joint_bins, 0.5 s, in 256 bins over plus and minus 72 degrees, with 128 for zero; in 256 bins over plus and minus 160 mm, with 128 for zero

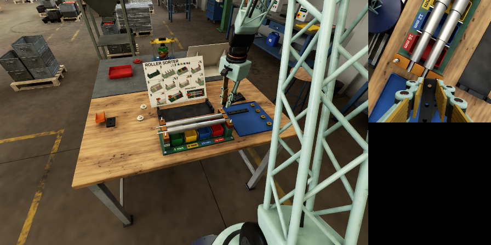R joints 18 31 112 -1 37 53, 691 -222 188, 1 -1 -100, 94 33 1, 27. Torso joints 166. Base. Head -15 45. Camera 59 189 738, 68 -18 -71, -26 -97 0

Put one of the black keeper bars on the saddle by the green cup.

112 121 141 128 122 104 26 128 128 128 128 128 128
